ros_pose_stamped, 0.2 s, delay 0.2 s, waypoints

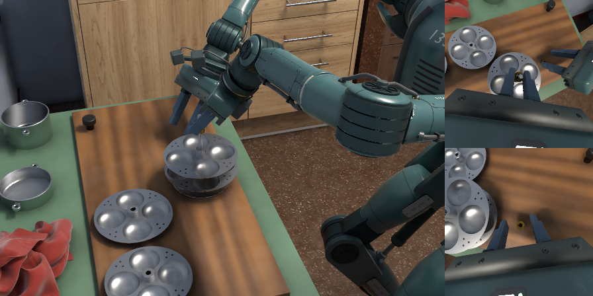R 572 -110 846, 47 33 -82, 58 -82 0, 44. L 540 13 931, 52 -24 -82, -42 -91 0, 17. Base. Camera 581 986 1611, -7 -79 -60, -100 9 0
right_pose: {position: {x: 0.5719, y: -0.1099, z: 0.8457}, orientation: {x: -0.910, y: -0.288, z: -0.285, w: 0.090}}
right_gripper: {position: 0.0443}
left_pose: {position: {x: 0.5401, y: 0.0134, z: 0.9313}, orientation: {x: 0.932, y: -0.204, z: 0.293, w: 0.066}}
left_gripper: {position: 0.0169}
base: {forward: 0.0000, left: 0.0000, turn_left: 0.000}

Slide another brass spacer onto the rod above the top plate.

right_pose: {position: {x: 0.5719, y: -0.1099, z: 0.8457}, orientation: {x: -0.910, y: -0.286, z: -0.287, w: 0.088}}
left_pose: {position: {x: 0.5402, y: 0.0139, z: 0.9041}, orientation: {x: 0.932, y: -0.204, z: 0.293, w: 0.066}}
left_gripper: {position: 0.0011}
base: {forward: 0.0001, left: 0.0002, turn_left: 0.000}
